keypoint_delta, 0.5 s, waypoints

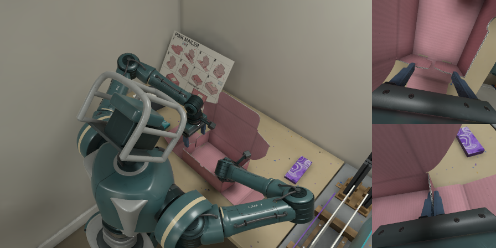R 244 1042 747, 48 72 50, 72 0 -70, 3. L 46 1001 892, 5 100 5, -72 7 -69, 91. Base. Camera 1089, 0 71 70, 100 -1 0

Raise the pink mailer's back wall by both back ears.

R499501499486498515513499491 L503505503497497499491504493 B499500500
